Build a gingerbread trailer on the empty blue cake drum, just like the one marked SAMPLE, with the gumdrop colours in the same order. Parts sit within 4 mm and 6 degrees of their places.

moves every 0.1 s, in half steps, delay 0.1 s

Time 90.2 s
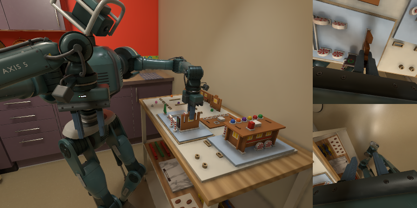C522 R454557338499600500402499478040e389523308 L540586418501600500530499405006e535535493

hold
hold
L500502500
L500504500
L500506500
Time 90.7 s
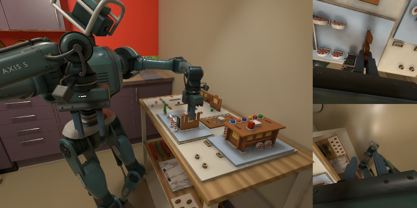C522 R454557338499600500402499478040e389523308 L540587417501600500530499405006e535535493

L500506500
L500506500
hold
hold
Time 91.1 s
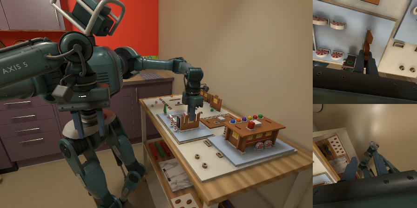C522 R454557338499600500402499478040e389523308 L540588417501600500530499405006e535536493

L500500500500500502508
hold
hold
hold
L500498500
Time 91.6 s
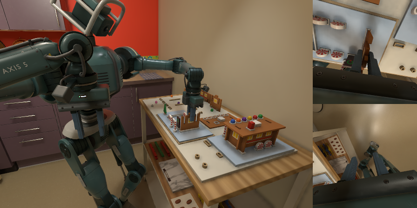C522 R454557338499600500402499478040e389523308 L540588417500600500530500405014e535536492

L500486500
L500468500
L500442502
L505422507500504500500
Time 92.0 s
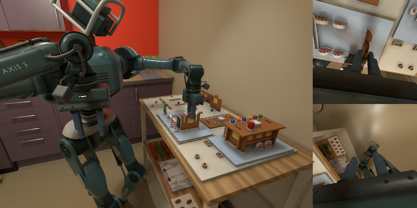C522 R454557338499600500402499478040e389523308 L540583417500600500530500405014e535534492

L516420521500514498500
L529434535502522500514
L540458547502530500500
L545478552500534500500
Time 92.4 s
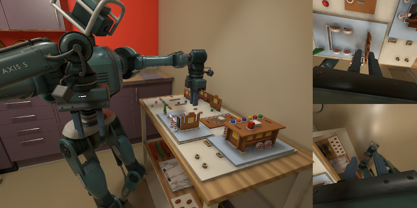C522 R454557338500600500402499478040e389523308 L544568423501600500519500402022e535528495

L546494558500536500500
L548502558500538500500
L548506558500538500500
L548506556500538500500
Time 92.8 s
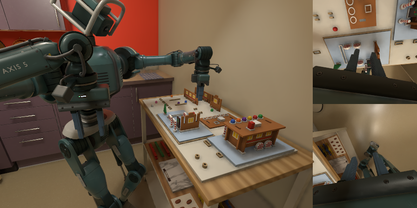C522 R454557338500600500402499478040e389523308 L554567435501600500492500400028e533527504

L548506556502538500500
L548506558502536500500
L548506558500536500500
L548506558500538500500
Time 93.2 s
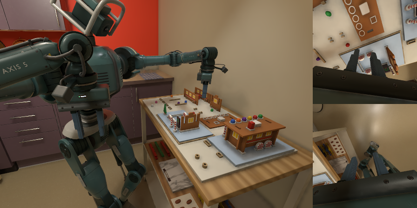C522 R454557338500600500402499478040e389523308 L564568447500600500466500406028e531528512

L548506556500538498500
L548506556500538498500
L548506558500538500500
L548506558500538500500
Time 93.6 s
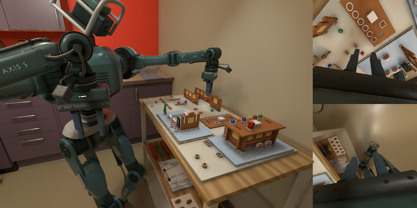C522 R454557338500600500402499478040e389523308 L574569459501600500442500419028e529529517

L548506556500538500500
L548506556500536498500
L548506558502536498500
L548506558502538498500
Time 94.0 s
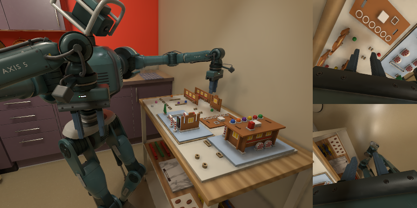C522 R454557338500600500402499478040e389523308 L584571471501600500423500437028e527529519

L548508556500538500500
L548510556500536500500
L543518551500534500500
L534524540500528498500
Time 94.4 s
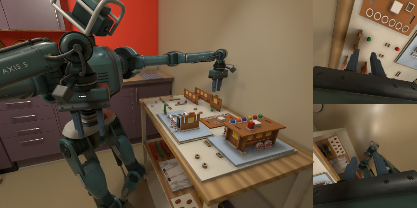C522 R454557338500600500402499478040e389523308 L594573483501600499409500459028e528529519

L521528522502516498500
L508526509502506500500
L502516502
hold
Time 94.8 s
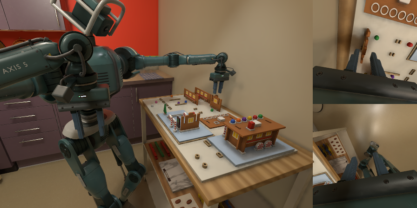C522 R454557338499600500402499478040e389523308 L597578487501600500405501469028e528530517

hold
L500502500
L500516500
L498534500
L498544500
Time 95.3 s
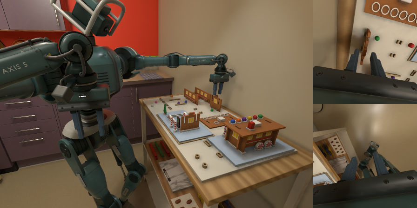C522 R454557338499600500402499478040e389523308 L597581487501600500405501469028e528531517

L500544500
L502538500e498504500
L500528500500502500478e500500500
L500516500e498506500
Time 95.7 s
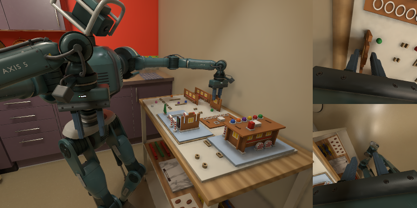C522 R454557338499600500402499478040e389523308 L597589487501600500405501469028e528534517

L500508500e498508500
L500504500e500502500
hold
hold
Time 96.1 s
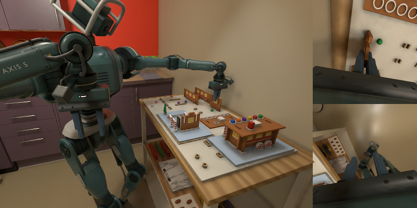C522 R454557338499600500402499478040e389523308 L597591487501600500405501470007e528534517

hold
L500500500500500500497
hold
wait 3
L500488500
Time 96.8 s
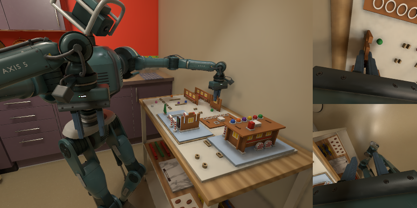C522 R454557338499600500402499478040e389523308 L597591487501600500405501470006e528534517

L500472500
L498456498500498500500
L491448496500494500500
L478456490500486500500
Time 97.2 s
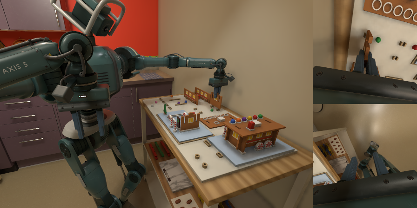C522 R454557338499600500402499478040e389523308 L597584487501600500405501469006e528533518

L462472483500476500500
L451484477500468500500
L444490474498464500500
L442496475498462500500
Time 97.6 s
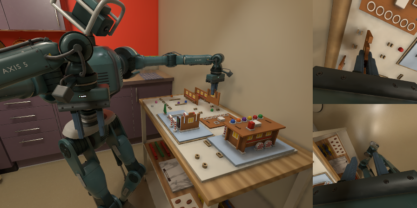C522 R454557338499600500402499478040e389523308 L589579483501600500412501452006e526531523

L442498475500462500500
L442498475500464502500
L442498475500464502500
L442498475498462502500
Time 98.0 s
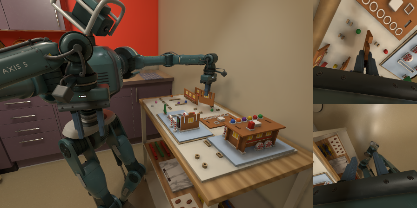C522 R454557338499600500402499478040e389523308 L577578478501600500428501430006e522531529

L442498475498462500500
L442498475500462500500
L442498475500462502500
L444496474500462502500
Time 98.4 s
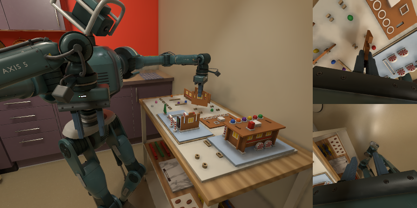C522 R454557338499600500402499478040e389523308 L564578472502600500450501413006e519531532

L444496474500464500500
L442498475500464500500
L442498475498462500500
L444498474498462502500e500492502
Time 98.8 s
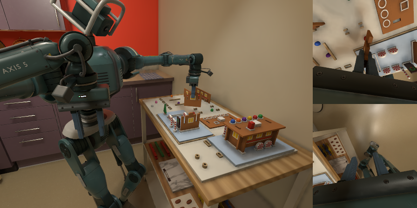C522 R454557338499600500402499478040e389523308 L552577467501600500475501403006e518531534

L444498474500462502500
L442496473500464500500
L442498475500464500500
L442502475500462502500
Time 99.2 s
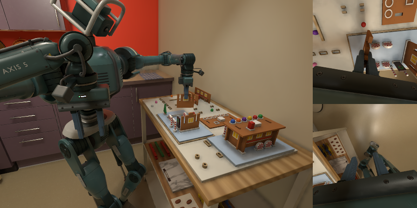C522 R454557338499600500402499478040e389523308 L540577461502600500501500400006e519530533

L444508474500462502500
L451518477500468500500
L460528483498474500500
L476534491498484500500
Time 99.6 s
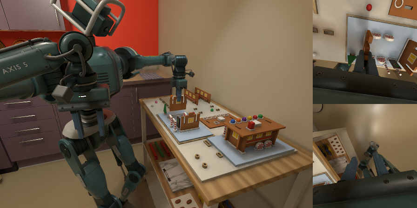C522 R454557338499600500402499478040e389523308 L529579456501600500526500403006e521531531

L491530496
L500518498
hold
hold
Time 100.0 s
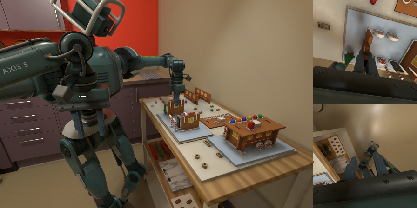C522 R454557338499600500402499478040e389523308 L527584456501600500531499405006e521533530

hold
L500500500
L500504500
L502506500
L502508500
L500510500
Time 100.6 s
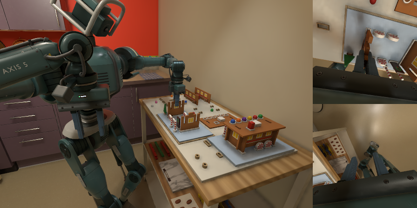C522 R454557338499600500402499478040e389523308 L528585455501600500531499405006e521533530

L498510500
L500500500
hold
hold
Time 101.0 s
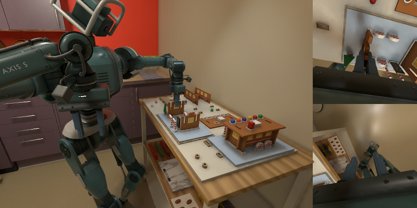C522 R454557338499600500402499478040e389523308 L528586455501600499531499405006e521533530

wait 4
L498500500
L498502502
L498502502
hold
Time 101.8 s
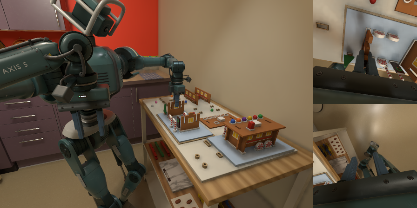C522 R454557338499600500402499478040e389523308 L528586455501600499531499405006e521533531

hold
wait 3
L502502498500502502500
L502506498
L500508498
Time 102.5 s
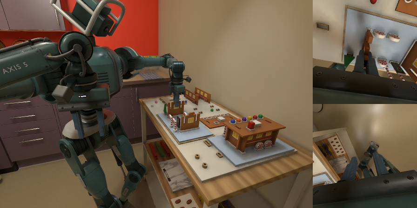C522 R454557338499600500402499478040e389523308 L528586456501600500530500405006e521533530

L500506500
L500506500
L500506500
hold
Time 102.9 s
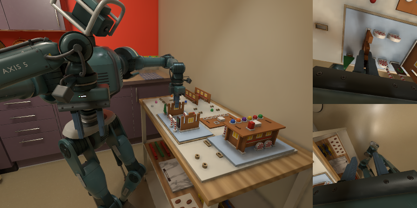C522 R454557338499600500402499478040e389523308 L528588455500600500530500405006e521534530

hold
L500502500500500500508
hold
hold
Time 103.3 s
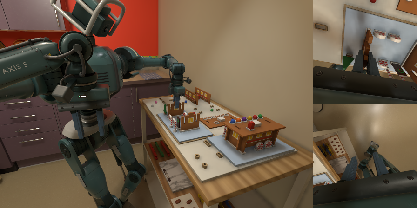C522 R454557338499600500402499478040e389523308 L528588455500600500530500405014e521534530

hold
L500496500
L500484500
L500466500
L500440502
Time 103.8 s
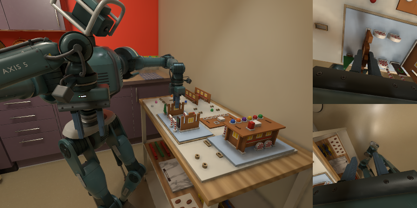C522 R454557338499600500402499478040e389523308 L528587455500600500530500405014e521534530

L506422509500506500500
L513422522500514500500
L520440537500524500514
L526466550500530500500
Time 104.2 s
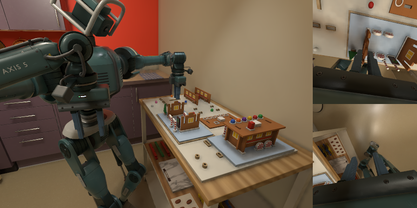C522 R454557338499600500402499478040e389523308 L529573457501600500525500403014e520530531

L530486557500536500500
L530500559502538502500
L532508559502538500500
L532512557500536500500
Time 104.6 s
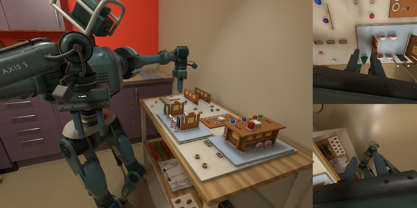C522 R454557338500600500402499478040e389523308 L534568469500600500501500400028e513529539

L532512559500536500500
L532512559500538500500
L532512559500538500500
L532512557500538500500
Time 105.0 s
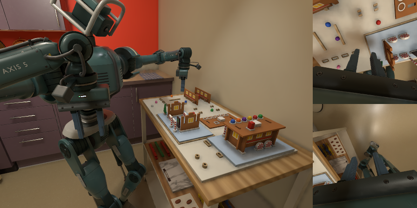C522 R454557338500600500402499478040e389523308 L541571481500600500474500403028e506529546

L532510557502538498500
L532510559502536498500
L530512559500536500500
L532512559500538500500
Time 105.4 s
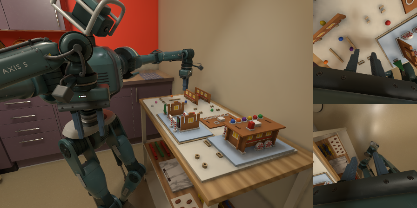C522 R454557338500600500402499478040e389523308 L548573493501600500449501414028e500529550

L532512557500538500500
L532512557500538500500
L532512559500538498500
L532510559502538498500
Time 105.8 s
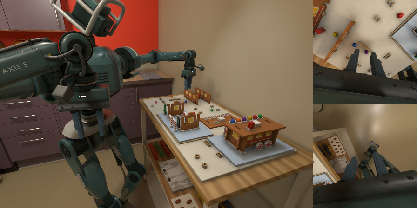C522 R454557338500600500402499478040e389523308 L554576506500600500428500431028e496528553

L530510559502536500500
L532514557500536500500
L529518555500536500500
L527524552500534498500
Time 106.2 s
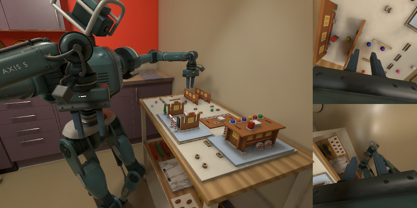C522 R454557338500600500402499478040e389523308 L561578518500600500412500452028e494528554

L522528540500526498500
L513530524502514500500
L505526507502506500500
L500514500
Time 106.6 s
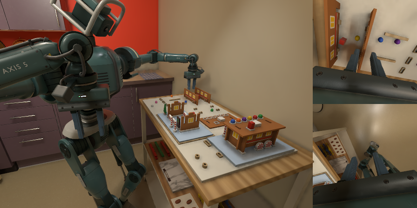C522 R454557338500600500402499478040e389523308 L565584527501600500405501469028e495528554

hold
L500500500
hold
L500504500
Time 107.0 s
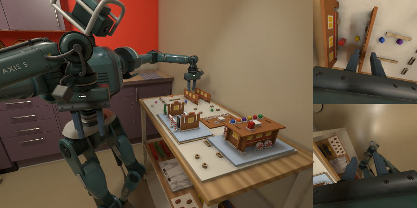C522 R454557338499600500402499478040e389523308 L565585527501600501405501470028e495528554

L500516500498500500500
L500530500
L500538500
L500538500
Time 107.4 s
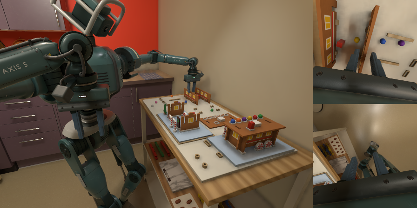C522 R454557338499600500402499478040e389523308 L565590527501600500405501470028e495528554

L500530500
L500522500500500500478
L500512500
L500506500
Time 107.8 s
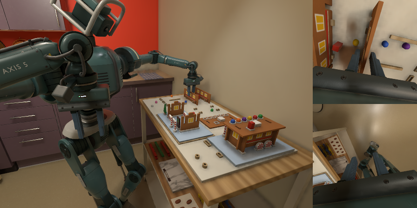C522 R454557338499600500402499478040e389523308 L565595527501600500405501470021e495529553

hold
hold
hold
L500500500500500500497
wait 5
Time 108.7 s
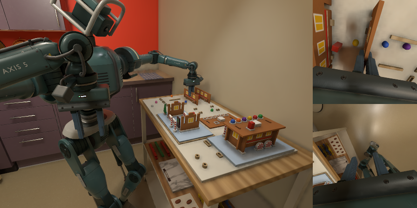C522 R454557338499600500402499478040e389523308 L565596527501600500405501470007e495529553

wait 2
L500490500
L500476500
L500456498
L496444491
